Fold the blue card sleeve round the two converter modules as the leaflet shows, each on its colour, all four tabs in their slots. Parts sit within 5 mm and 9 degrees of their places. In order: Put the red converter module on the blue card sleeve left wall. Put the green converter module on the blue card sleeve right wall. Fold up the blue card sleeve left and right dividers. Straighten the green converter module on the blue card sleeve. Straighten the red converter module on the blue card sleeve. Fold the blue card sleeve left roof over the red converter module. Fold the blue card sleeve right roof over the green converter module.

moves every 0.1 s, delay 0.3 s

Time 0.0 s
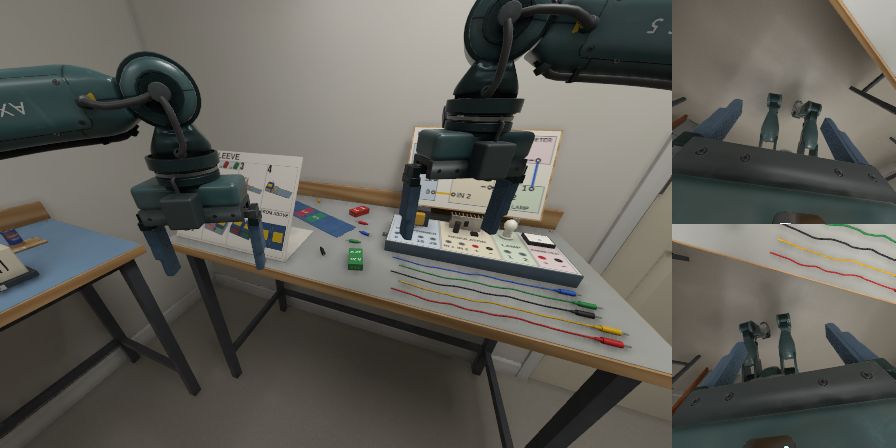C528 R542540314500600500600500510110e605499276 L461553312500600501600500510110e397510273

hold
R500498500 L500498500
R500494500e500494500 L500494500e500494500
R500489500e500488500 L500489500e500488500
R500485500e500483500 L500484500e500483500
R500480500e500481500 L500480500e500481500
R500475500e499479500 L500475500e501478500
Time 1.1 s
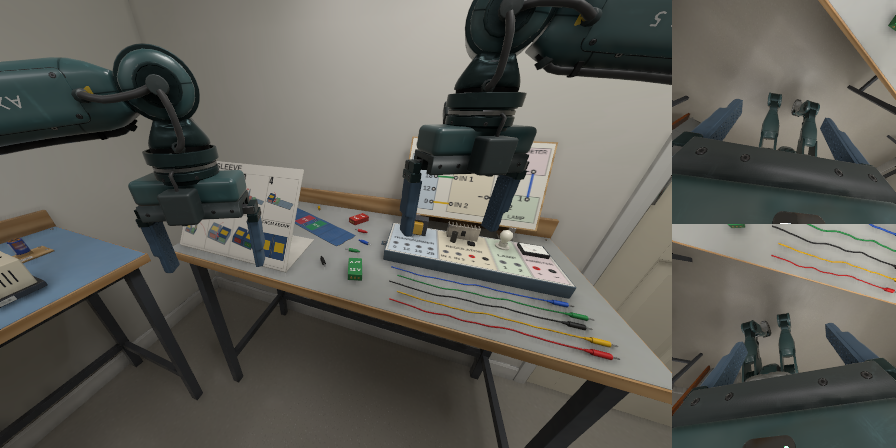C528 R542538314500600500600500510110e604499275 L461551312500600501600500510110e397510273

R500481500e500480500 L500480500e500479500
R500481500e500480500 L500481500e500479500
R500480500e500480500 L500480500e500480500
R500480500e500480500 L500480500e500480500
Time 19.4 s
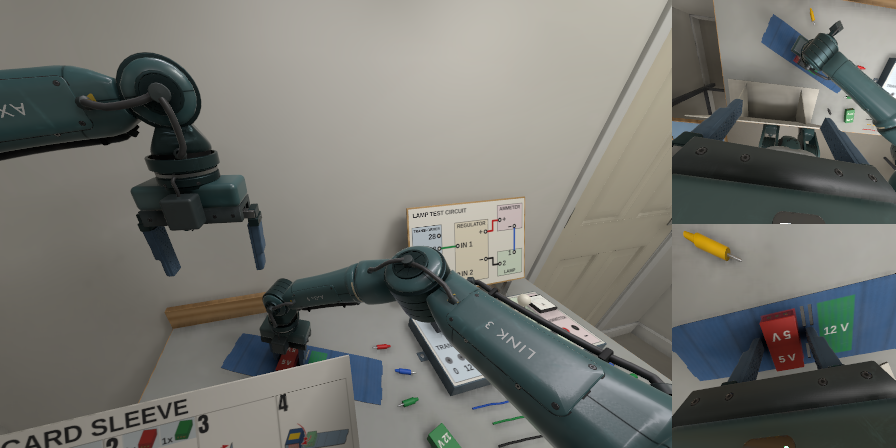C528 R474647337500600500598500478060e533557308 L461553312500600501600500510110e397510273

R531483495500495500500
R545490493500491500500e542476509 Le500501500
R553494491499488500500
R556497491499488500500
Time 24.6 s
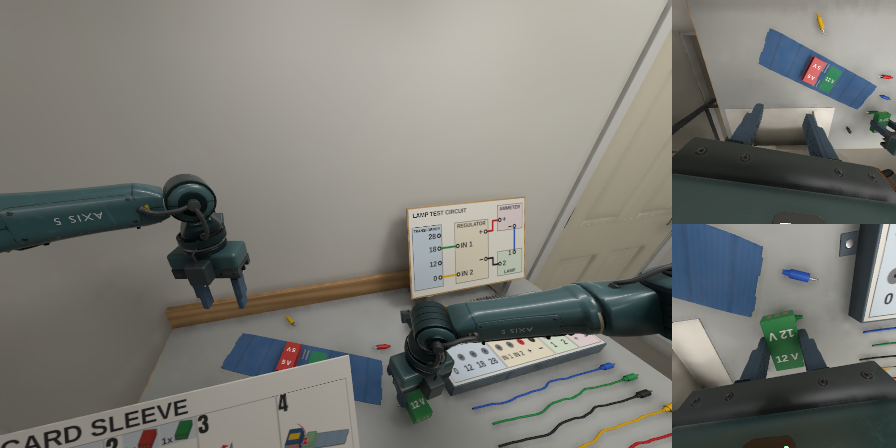C528 R538636314500600500597500523039e605553296 L449591327503600499600497495056e391530277

R444500522501515501500 L483552520501505499500e504525507
R442501517501515500500 L484551520500506499500e507526509
R441503513500516500500 L484550521500506499500
R448506510500514500500 L486544518501505499500
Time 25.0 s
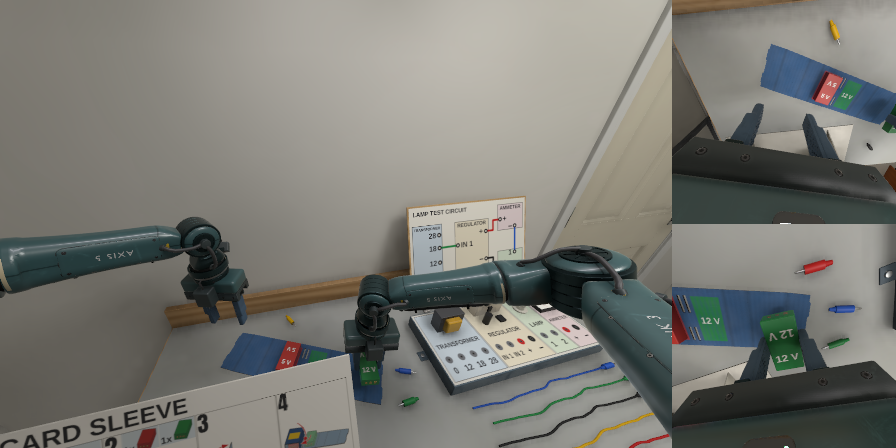C528 R519635326500600499600500503039e589555305 L443611335505600499599495488056e391538280

R460509507501509500500 L489535514501504499500
R476508504501504501500 L494521509
R491504502 L498508504
hold
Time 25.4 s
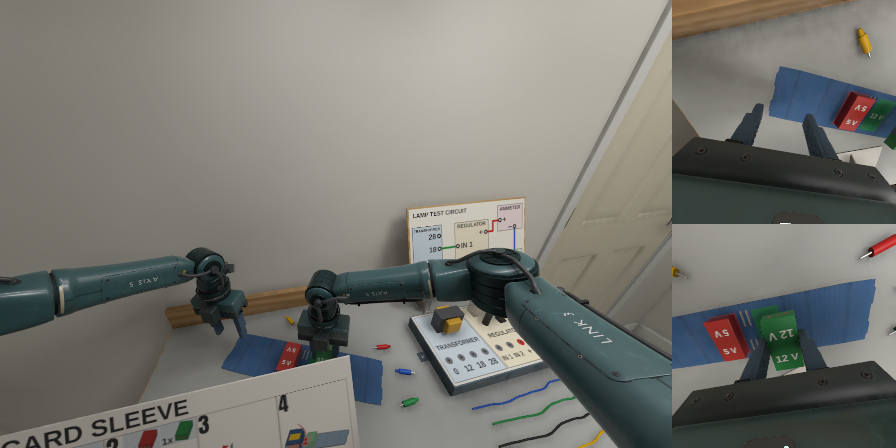C528 R493638332501600499598499480039e561561311 L436634344507600498597493479056e397552284

R501500500500500500500
hold
hold
R501510500501500499500
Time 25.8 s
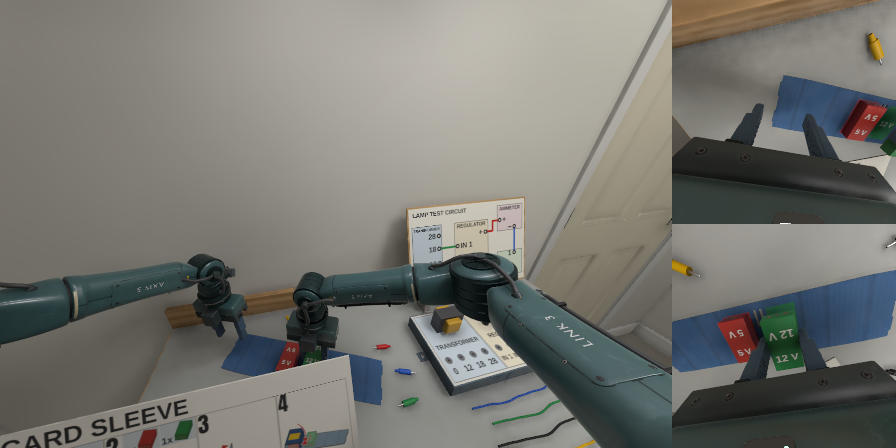C528 R491639333499600500598500479039e559562311 L435636345507600499597493479056e397554285

R502520500
R501520499
R500514500501500500521
R500507500
hold
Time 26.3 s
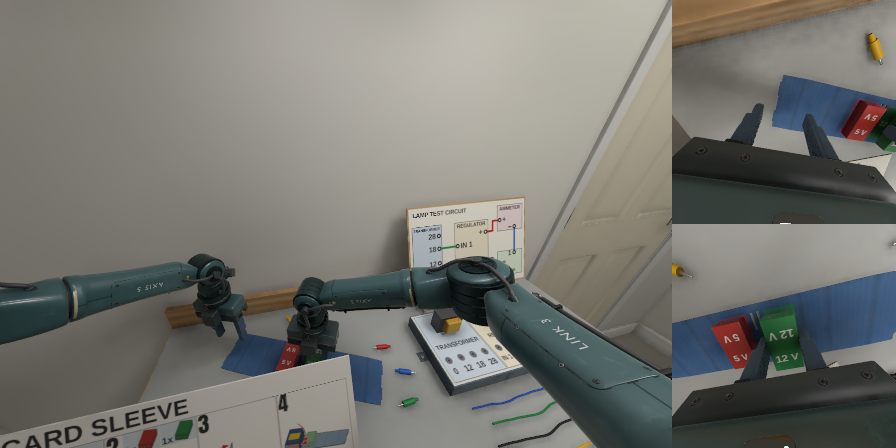C528 R491644333501600501598500479039e558564311 L435636345507600499597493479056e397554285

R500500500
hold
hold
R500486500
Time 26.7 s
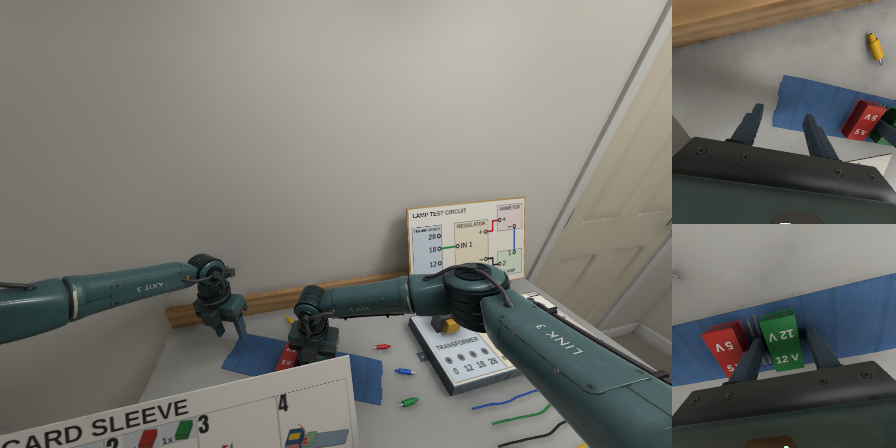C528 R491648333501600501598500479060e557566310 L435636345507600499597493479056e397554285

R503475500500500500496
R518482497500501501500
R535496493499501502500
R549502490499500503500
R555504489500500504500 L501502499
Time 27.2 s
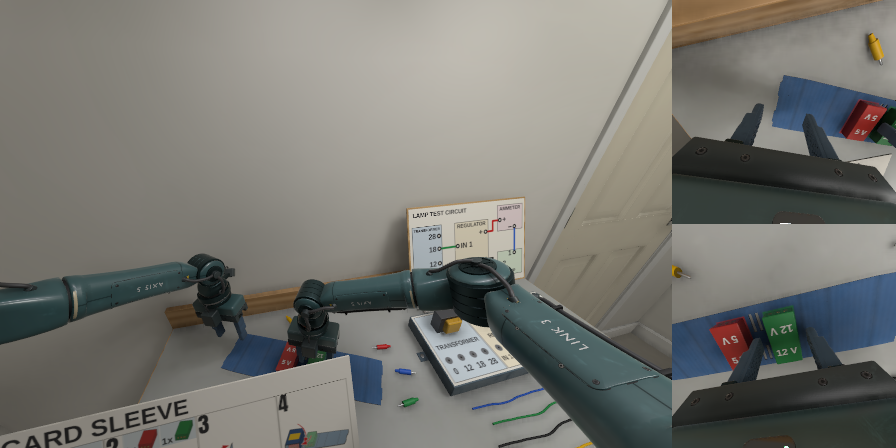C528 R492642333500600502598500479059e559563311 L435636345507600499597493479056e397554285

R554505489500500503500 L505513497
R549507490500500502500e545495484 L508524495
R533511493 L507524496
R518513497500500501500 L504518497
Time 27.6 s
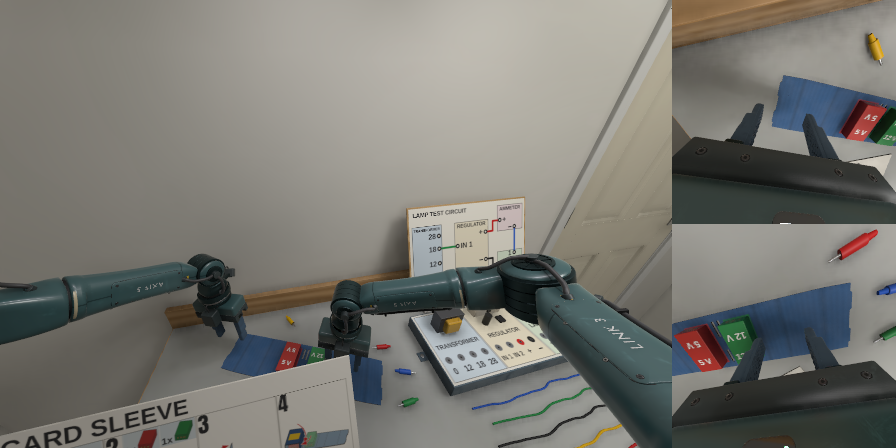C528 R511642329496600502597504478056e580561308 L436636345507600499597493479056e397554285

R507514499 L502514499
R502513500 L501512499
R500508500 L500507500
hold
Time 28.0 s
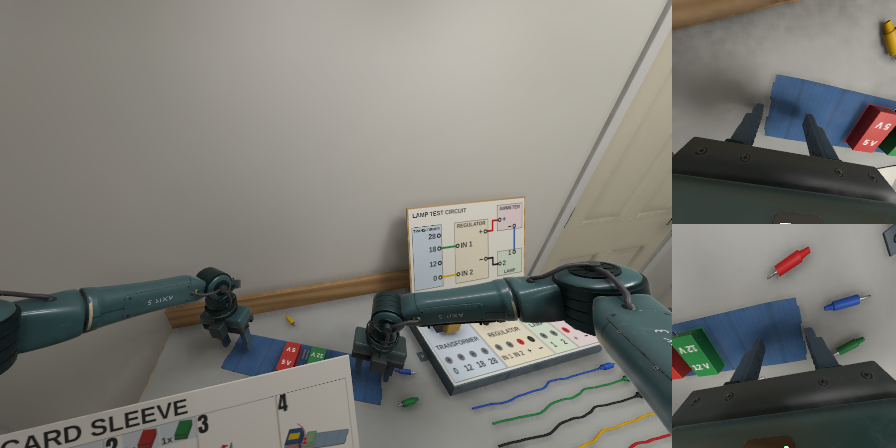C528 R526646325493600502597507478056e594561302 L438646343507600499597493479056e400559286

hold
hold
hold
R500490500
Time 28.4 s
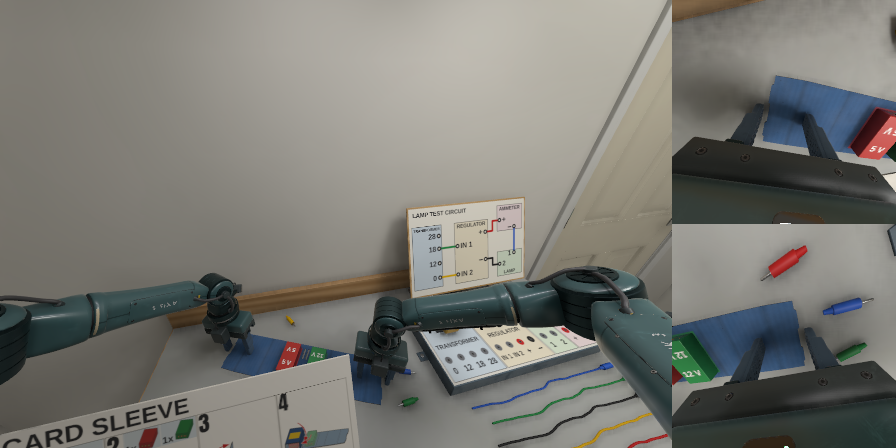C528 R527648325494600502597506478056e594562302 L439649343507600499597493479056e400560286

R497478500500500501506
R484479504500500500500
R470489506499499499500
R458495509499499497500
R451498510499500497500
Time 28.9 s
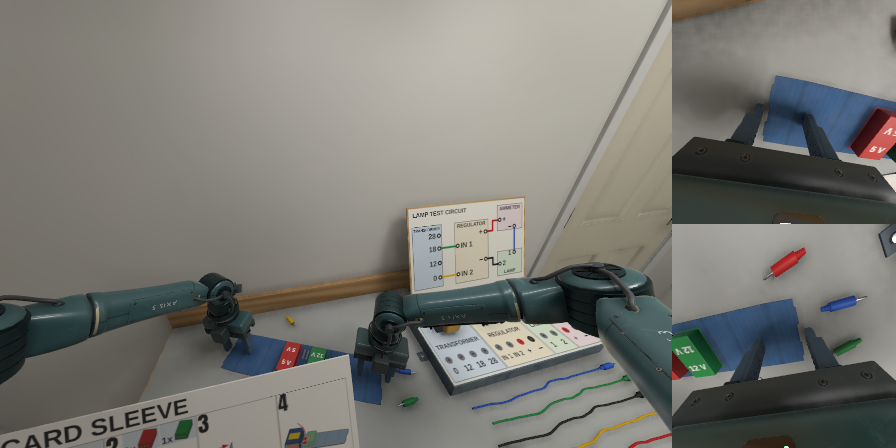C528 R526644325493600502597507478056e595559302 L438648343507600499598493479056e400560286

R449500510500500497500
R451501509500500497500
R461501507500500498500
R473501505
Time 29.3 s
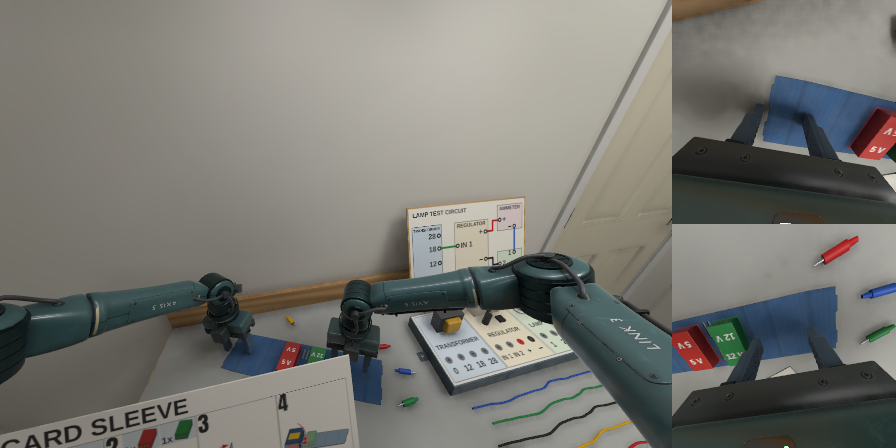C528 R507641329497600500598503479062e572561310 L439648343507600499598493479056e400560286

R486501503500500500500
hold
hold
hold
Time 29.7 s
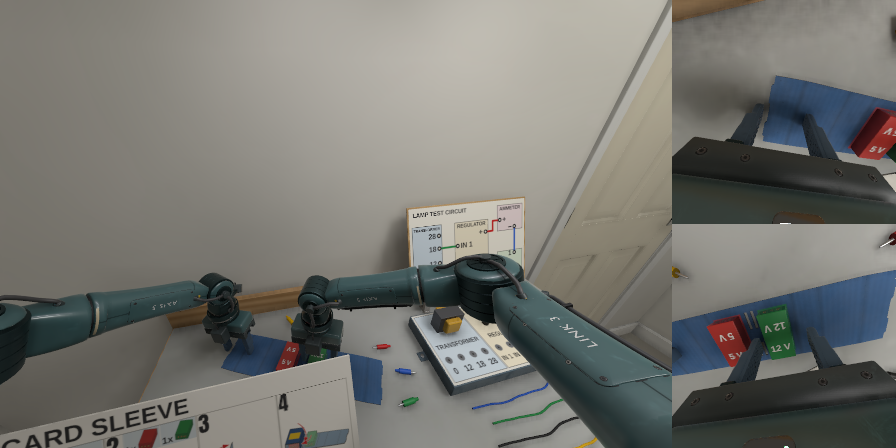C528 R492641332500600500598500479062e559562311 L439648343507600499598493479056e400560286

hold
hold
hold
R500501502
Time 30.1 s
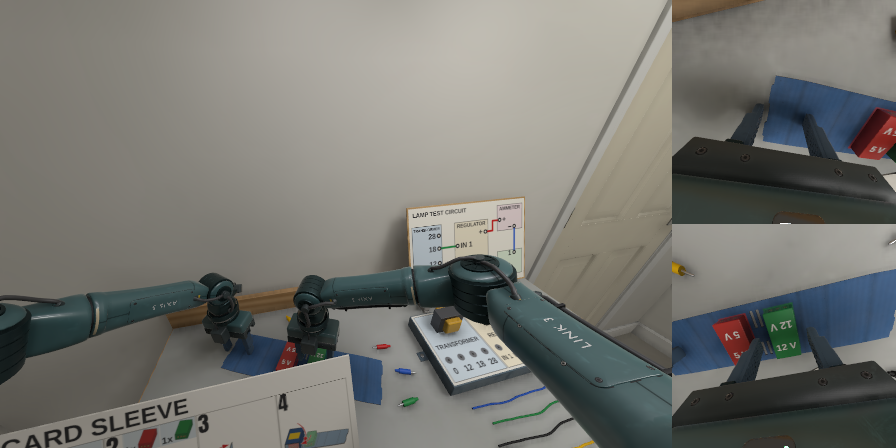C528 R491641332500600500598500479062e559563311 L439648343507600499598493479056e400560286

hold
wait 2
R500506501
R500512502
R500514501
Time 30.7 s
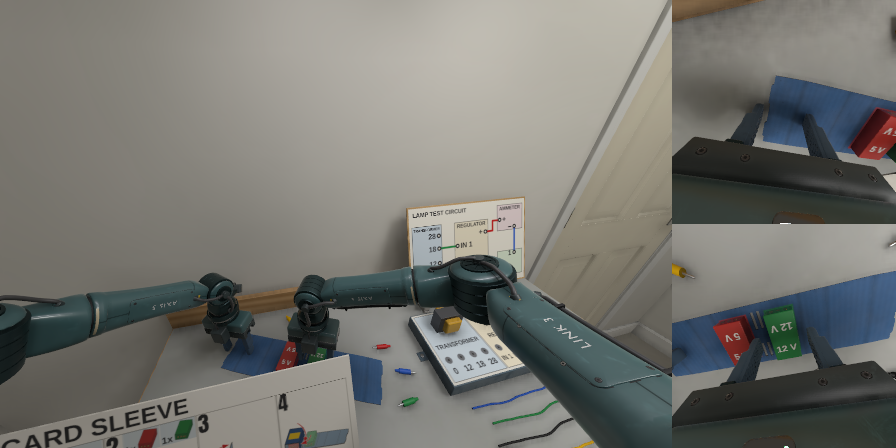C528 R491641333500600500598500479062e559563311 L439648343507600499598493479056e400560286

R500513500
R500508500
hold
hold
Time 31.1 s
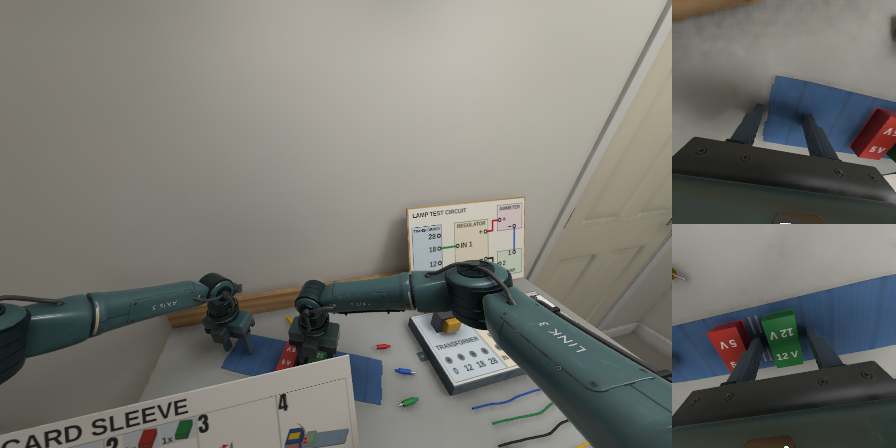C528 R491647333500600500598500479062e557566310 L439648343507600499598493479056e400560286

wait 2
R500487500
R503475500500500500494
R518482497500500501500
R535497493500500502500
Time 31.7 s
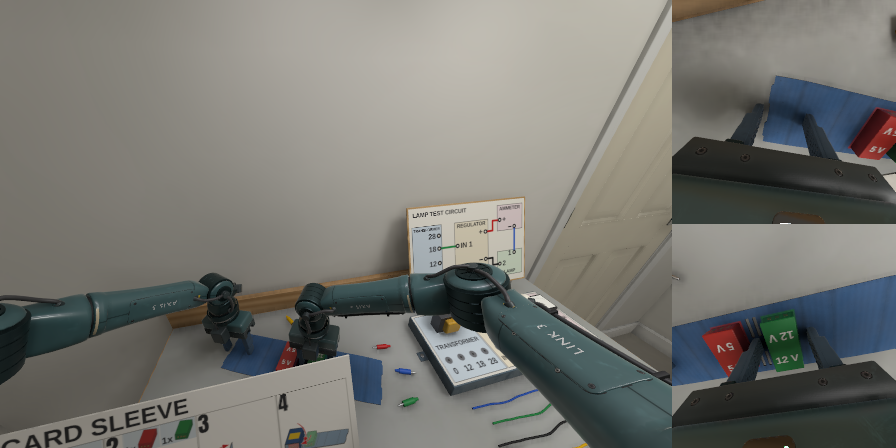C528 R491647333500600500598500479062e557566310 L439648343507600499598493479056e400560286

R548503490500500503500e550493495
R553504489500500503500
R553505489500500503500
R547507490501500502500
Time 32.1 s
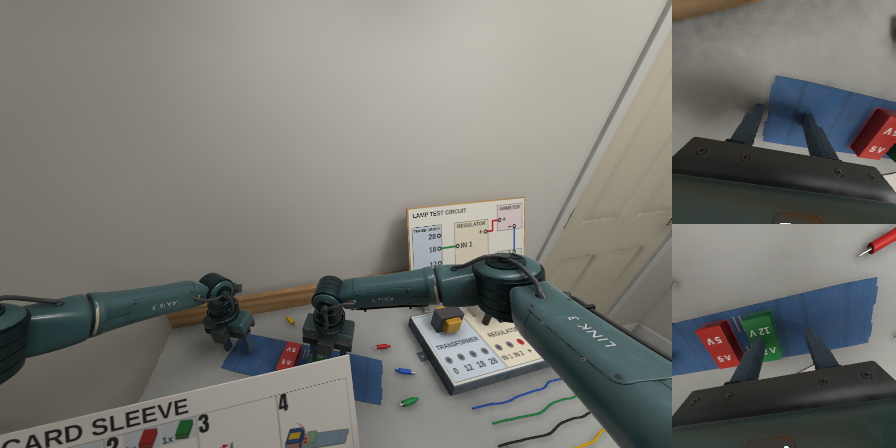C528 R505641330497600501598503479056e574560310 L438648343507600499598493479056e400560286

R533510493500500501500
R518512496
R507513499500500500500
R502513500
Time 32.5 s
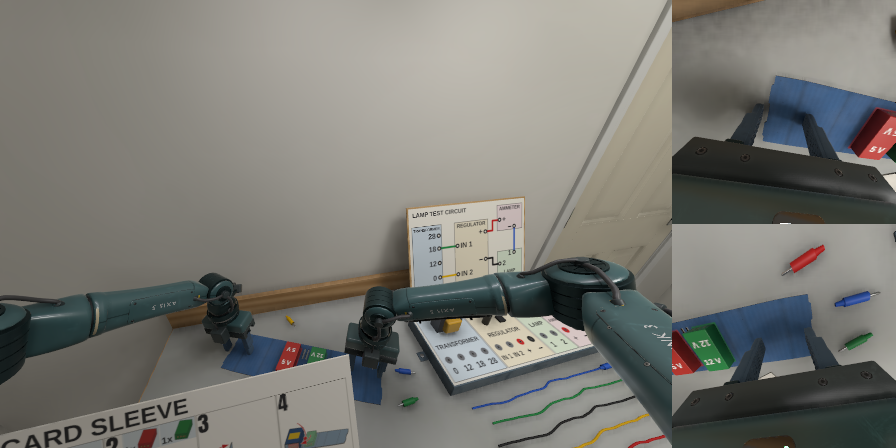C528 R523643326494600502598507479056e590559304 L438648343507600499598493479056e400560286

R500508500
hold
hold
hold
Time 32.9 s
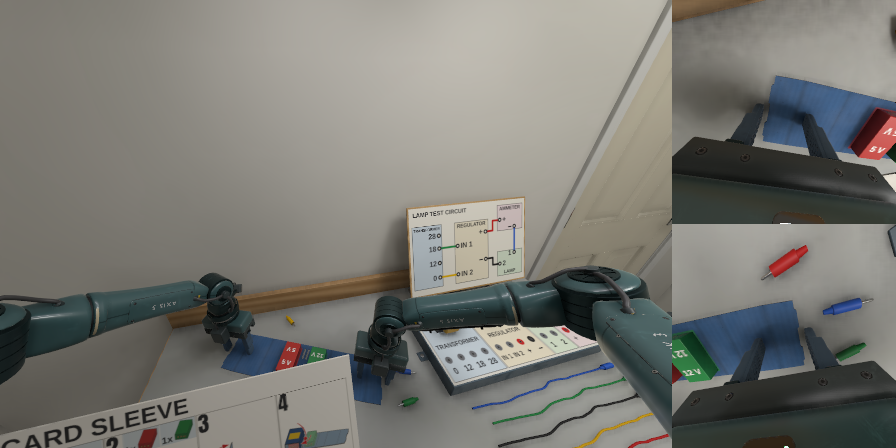C528 R527648325493600502598507479056e594561302 L439648343507600499598493479056e400560286

hold
R500488500
R497476501500500500506
R485480504
R470491506499500499500
R458497509499500498500
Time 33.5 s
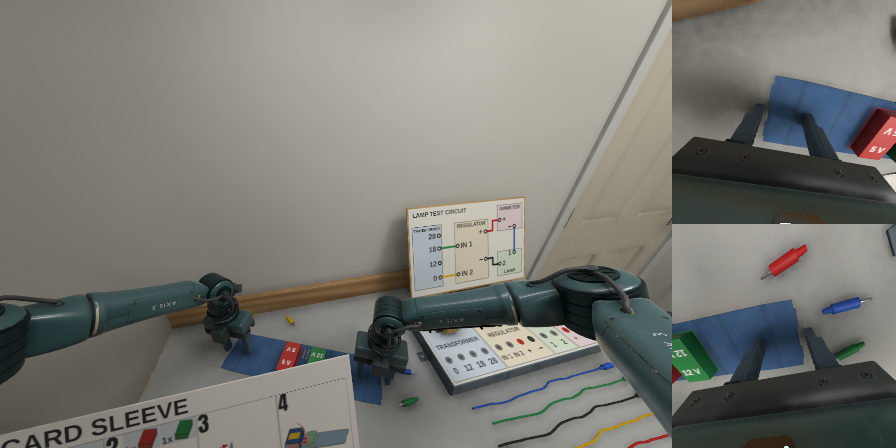C528 R527646325494600502598507479056e594561302 L439648343507600499598493479056e400560286

R450499510499500497500
R449500509499500497500
R452500509500499497500
R461501507500499498500
